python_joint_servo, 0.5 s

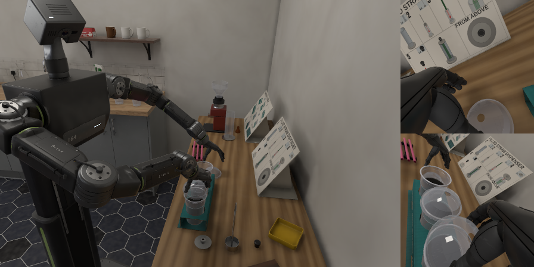R joints 68 6 -92 76 71 -42 14, 485 157 181, -15 9 -98, 50 87 0, 77, tips 13 -9 104, 17 80 105, 3 82 106, -11 75 102, -23 76 91. L joints -6 70 -23 88 38 -29 63, 444 507 89, 9 -15 -98, -87 -50 0, 81, tips 12 12 102, 18 -90 104, 3 -91 105, -11 -91 102, -23 -89 85. Torso joints 928. Base. Camera 786 -600 808, -32 84 -43, 93 37 2
right.servo_j([1.184, 0.106, -1.602, 1.320, 1.236, -0.741, 0.248])
right.gripper.move(0.077)
right.move_thumb(0.013, -0.009, 0.104)
right.move_index(0.017, 0.080, 0.105)
right.move_middle(0.003, 0.082, 0.106)
right.move_ring(-0.011, 0.075, 0.102)
right.move_little(-0.023, 0.076, 0.091)
left.servo_j([-0.113, 1.230, -0.405, 1.539, 0.655, -0.500, 1.102])
left.gripper.move(0.081)
left.move_thumb(0.012, 0.012, 0.102)
left.move_index(0.018, -0.090, 0.104)
left.move_middle(0.003, -0.091, 0.105)
left.move_ring(-0.011, -0.091, 0.102)
left.move_little(-0.023, -0.089, 0.085)
torso.move(0.928)
base.move(0.000, 0.000, 0.000)

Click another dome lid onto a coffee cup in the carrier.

right.servo_j([1.190, 0.067, -1.679, 1.320, 1.075, -0.728, 0.369])
right.gripper.move(0.061)
right.move_thumb(0.014, 0.009, 0.107)
right.move_index(0.017, 0.069, 0.106)
right.move_middle(0.003, 0.078, 0.105)
right.move_ring(-0.011, 0.074, 0.102)
left.servo_j([-0.113, 1.229, -0.405, 1.538, 0.655, -0.500, 1.101])
left.move_thumb(0.013, 0.013, 0.103)
left.move_index(0.018, -0.091, 0.104)
left.move_little(-0.024, -0.089, 0.085)
